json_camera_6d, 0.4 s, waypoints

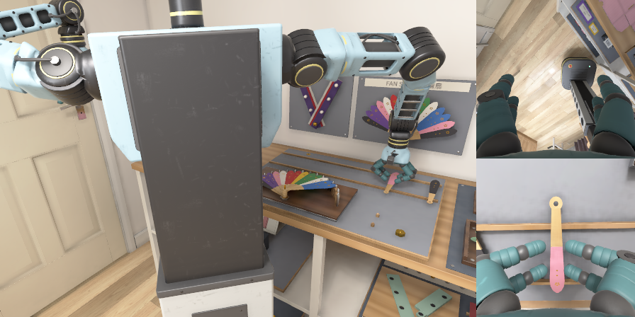R 529 81 1038, 5 92 39, -80 -20 57, 21, tips 19 -19 109, 19 19 109, -19 19 109, -19 -19 109. L -439 -181 874, 5 92 39, 99 -11 13, 112, tips 19 66 131, 19 -66 131, -19 -66 131, -19 66 131. Base. Camera 1322, -5 -92 -40
{"right": {"position": [0.529, 0.081, 1.038], "rotation": [-0.601, 0.344, -0.721, -0.798, -0.200, 0.569], "gripper": 0.021, "thumb": [0.019, -0.019, 0.109], "index": [0.019, 0.019, 0.109], "middle": [-0.019, 0.019, 0.109], "ring": [-0.019, -0.019, 0.109]}, "left": {"position": [-0.439, -0.181, 0.874], "rotation": [-0.164, -0.381, 0.910, 0.985, -0.112, 0.131], "gripper": 0.112, "thumb": [0.019, 0.066, 0.131], "index": [0.019, -0.066, 0.131], "middle": [-0.019, -0.066, 0.131], "ring": [-0.019, 0.066, 0.131]}, "base": [0.000, 0.000, 0.000]}

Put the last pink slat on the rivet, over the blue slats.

{"right": {"position": [0.527, 0.082, 1.038], "rotation": [-0.600, 0.345, -0.722, -0.798, -0.197, 0.570], "gripper": 0.021, "thumb": [0.019, -0.019, 0.109], "index": [0.019, 0.018, 0.109], "middle": [-0.019, 0.019, 0.108], "ring": [-0.019, -0.018, 0.109]}, "left": {"position": [-0.439, -0.182, 0.874], "rotation": [-0.164, -0.380, 0.910, 0.985, -0.113, 0.131], "gripper": 0.112, "thumb": [0.019, 0.066, 0.131], "index": [0.019, -0.066, 0.131], "middle": [-0.019, -0.066, 0.131], "ring": [-0.019, 0.066, 0.131]}, "base": [0.000, 0.000, 0.000]}
